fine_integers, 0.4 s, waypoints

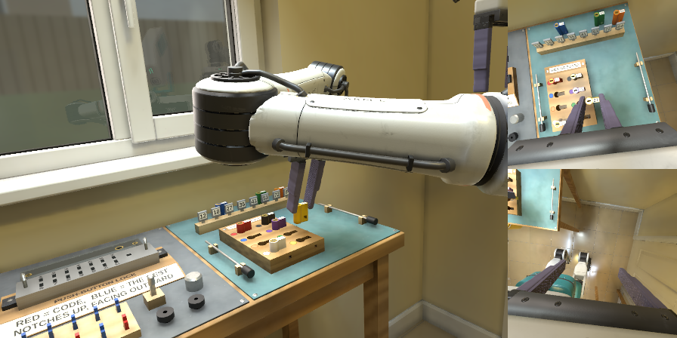R 304 -205 1145, 0 0 -100, 0 -100 0, 128. L 496 185 935, 31 1 -95, -5 -100 -3, 33. Base. Camera -37 627 1174, 83 -52 -22, -55 -83 -9
30360,-20475,114504,-31397,-5,23,12800,49619,18466,93517,-30796,838,-4858,3262,0,0,0

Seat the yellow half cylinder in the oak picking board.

30337,-20463,114511,-31410,-5,5,12800,45059,21810,92871,-30652,-127,-4630,0,18,-3,-2
